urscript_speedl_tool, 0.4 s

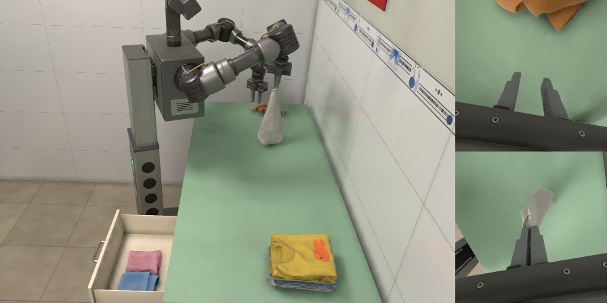R 257 731 1786, -4 99 14, 99 6 -12, 2. L 190 935 2049, 0 100 0, 81 1 -59, 32. Base. Camera 1838, 2 53 85, 100 -3 0

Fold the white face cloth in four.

speedl(in_tool([0.002, -0.026, -0.068, 0.02, 0.04, -0.20]), a=5) # right
rq_move(255) # right
speedl(in_tool([0.000, 0.000, 0.000, 0.00, 0.00, 0.00]), a=5) # left
rq_move(180) # left
set_base([0.000, 0.000, 0.000])
